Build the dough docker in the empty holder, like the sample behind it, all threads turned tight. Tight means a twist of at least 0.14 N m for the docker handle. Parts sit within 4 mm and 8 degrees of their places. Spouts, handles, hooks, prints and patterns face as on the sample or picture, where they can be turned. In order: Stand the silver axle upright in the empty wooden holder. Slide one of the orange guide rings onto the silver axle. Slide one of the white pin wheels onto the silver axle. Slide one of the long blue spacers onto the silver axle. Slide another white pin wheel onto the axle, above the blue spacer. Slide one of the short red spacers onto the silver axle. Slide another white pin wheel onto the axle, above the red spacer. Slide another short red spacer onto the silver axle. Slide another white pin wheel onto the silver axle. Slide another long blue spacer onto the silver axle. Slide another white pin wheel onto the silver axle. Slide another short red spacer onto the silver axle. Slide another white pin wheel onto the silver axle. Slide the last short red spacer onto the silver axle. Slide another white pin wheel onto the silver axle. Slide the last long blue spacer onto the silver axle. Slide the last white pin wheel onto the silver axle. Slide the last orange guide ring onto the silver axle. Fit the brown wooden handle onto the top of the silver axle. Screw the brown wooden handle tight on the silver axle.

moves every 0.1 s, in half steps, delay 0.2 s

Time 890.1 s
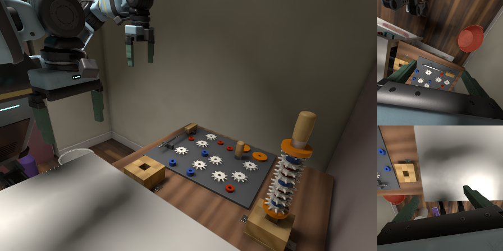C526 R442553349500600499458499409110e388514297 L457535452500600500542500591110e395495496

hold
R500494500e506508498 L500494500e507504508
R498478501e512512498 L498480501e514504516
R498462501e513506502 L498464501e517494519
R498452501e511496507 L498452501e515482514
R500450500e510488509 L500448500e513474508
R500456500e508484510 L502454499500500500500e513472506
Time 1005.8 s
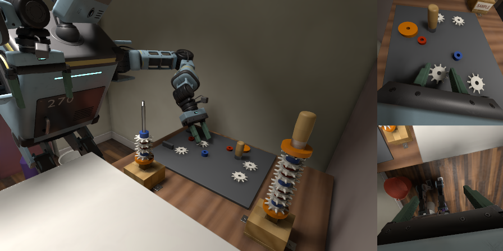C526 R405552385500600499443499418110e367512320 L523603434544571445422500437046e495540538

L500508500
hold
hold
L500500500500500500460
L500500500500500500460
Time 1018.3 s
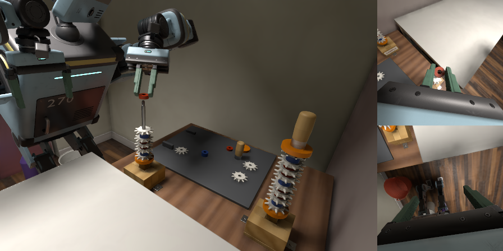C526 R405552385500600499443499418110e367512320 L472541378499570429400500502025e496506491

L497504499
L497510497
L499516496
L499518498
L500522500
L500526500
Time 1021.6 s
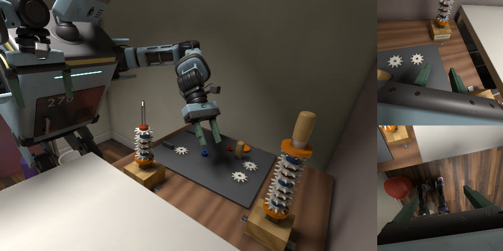C526 R405552385500600499443499418110e367511320 L525580386536571440414500448046e502526495

L580558493499466498500e496540446
L556568495499468498500e494542451
L529558498500478500500
L510534499500488500500
L502516499499494498500
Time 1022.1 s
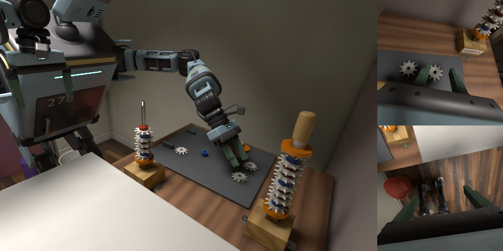C526 R405552385500600499443499418110e367511320 L548595384553571454434500425046e502535482

L500510500500496500500
L500506500
hold
L500502500
hold
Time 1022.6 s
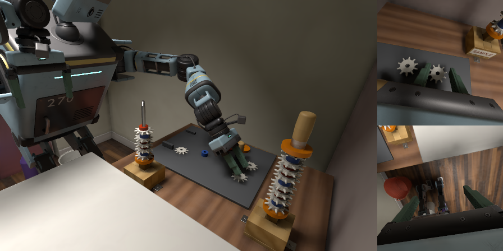C526 R405552385500600499443499418110e367511320 L550600384556571457439500420046e501539479

L500500500
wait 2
L504512501500498500500
L507524502500496500500
L504528501
L501522502
L500514500
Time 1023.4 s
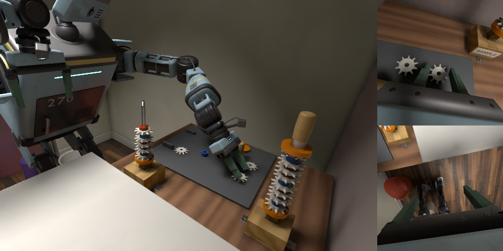C526 R405552385500600499443499418110e367511320 L551604384557571458441500420046e501540479

L500508500
hold
hold
L500500500500500500460
L500500500500500500460
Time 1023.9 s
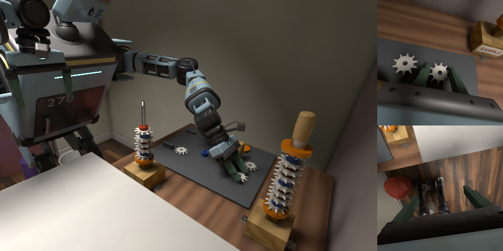C526 R405552385500600499443499418110e367511320 L551607384557571458441500420046e501543478

L500502500500500500460
hold
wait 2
L500488500500502500500
L496468499500508500500
L485436499500516500500e506456523
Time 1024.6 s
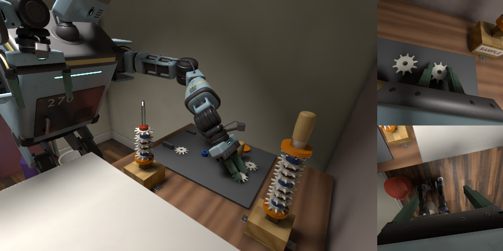C526 R405552385500600499443499418110e367511320 L551606384557571458441500420035e501543478

L470414498500524500500e506444536
L447408495500528500500e505444539
L429414491500528500500e502448535
L421418492500528500500e499452532
L416418491500530500500e496452531
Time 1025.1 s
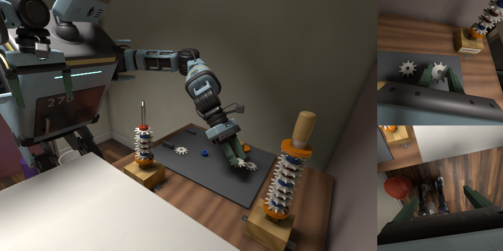C526 R405552385500600499443499418110e367511320 L546592384551571451430500428035e502532485

L417420493501530502500
L416422491501528502500
L416418491500528500500
L414420492500528500500
L417418493500528500500e489460510
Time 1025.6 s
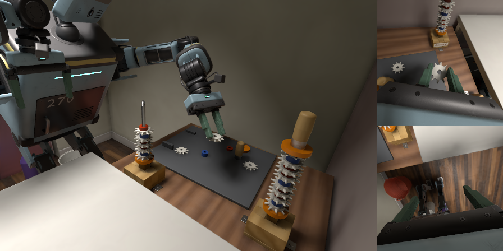C526 R405552385500600499443499418110e367512320 L524570382536571439414500449035e501520493

L417420493500528500500e487460505
L414422492500530500500e488466502
L410428491501530502500e490474495
L401444490501530502500e490476489
L395464490500530500500e490480484
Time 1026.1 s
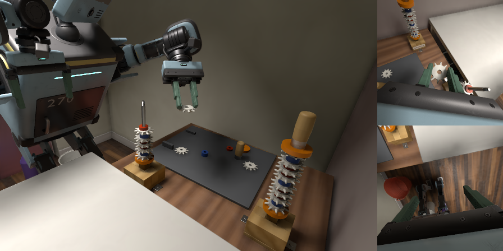C526 R405552385500600499443499418110e367512320 L499546380517571431403501476035e498510495

L406482492500526500500
L426500494500518500500
L458512496500510500500
L485516499
L497512499501502502500
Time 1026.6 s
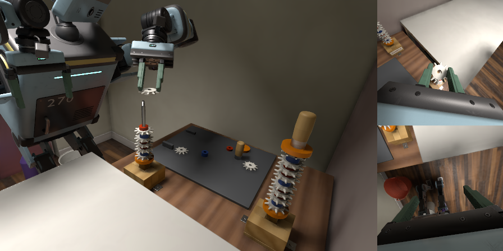C526 R405552385500600499443499418110e367511320 L475538378500571429400500500035e496505491

L500508500
L500504500
hold
hold
hold
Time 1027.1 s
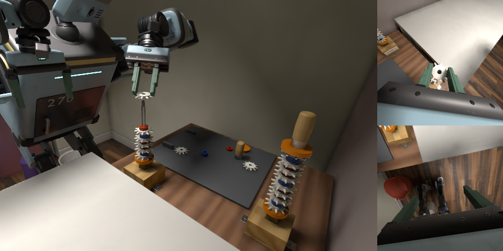C526 R405552385500600499443499418110e367511320 L472540378498571430400500502035e496507491

L500500500
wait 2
L499504498
L499510496
L499514496
L499516498
L497520499
L498526501
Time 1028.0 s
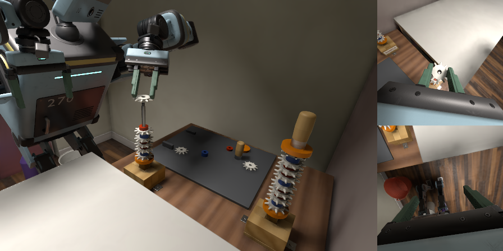C526 R405552385500600499443499418110e367511320 L472542378499571430400500502035e497507490

L500534500
L502544499e504512501
L502556499
L500562500
L500550500
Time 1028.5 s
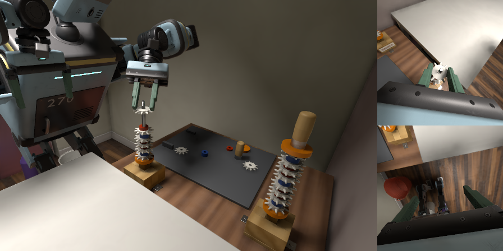C526 R405552385500600499443499418110e367512320 L472552378499571430400500502035e498510490

L500530500500500500525
L498512501
hold
L500500500
hold
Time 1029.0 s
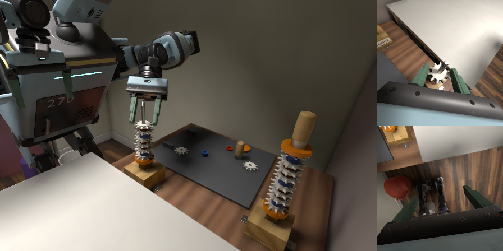C526 R405552385500600499443499418110e367512320 L472561378498571430400500502059e499515489

hold
L500496513
L502492531
L510486558500498500500e503494558
L518488576500494500476e502496580
L547506575500482500500e501504582
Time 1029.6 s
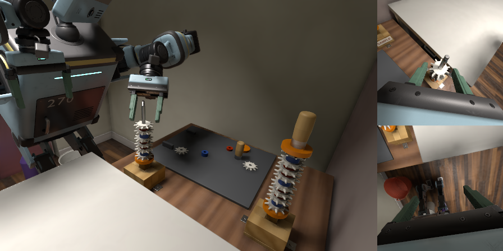C526 R405552385500600499443499418110e367512320 L472560382499571430400500502060e500515492

L575526563500474500500e502520571
L590536551500468500500e501524559
L594540545500466500500e500524549
L596540545500466500500
L597542547502466499500
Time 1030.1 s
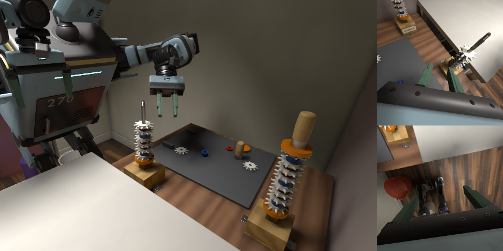C526 R405552385500600499443499418110e366512320 L490564399513571430402500481036e500518511

L597542547502466499500
L594540545500466500500e498524530
L594540545500466500500e498522524
L594540545500466500500e498522520
L595542547500466500500e500522511
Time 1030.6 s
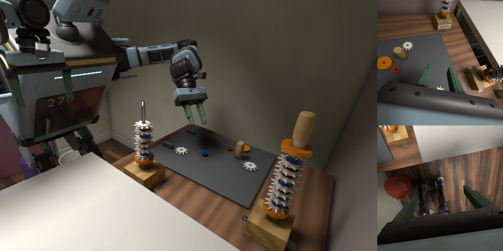C526 R405552385500600499443499418110e367511320 L516575411534571438413500452036e500525521

L597542547500466500500e501522508
L594542545500466500500e503518501
L589546543500466500500
L569558533501466497500
L548568523501468497500
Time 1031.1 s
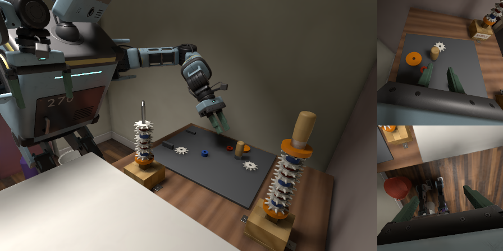C526 R405552385500600499443499418110e367511320 L541587423551571452432499427036e500531524

L524554513500478500500
L508532506500488500500
L501516502500494500500
L500510500
L499506498500498500500
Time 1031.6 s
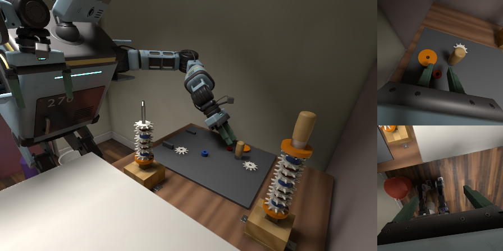C526 R405552385500600499443499418110e367511320 L550599428560571463448500415036e502538521

hold
hold
L500500500
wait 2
L501512504
L502522506
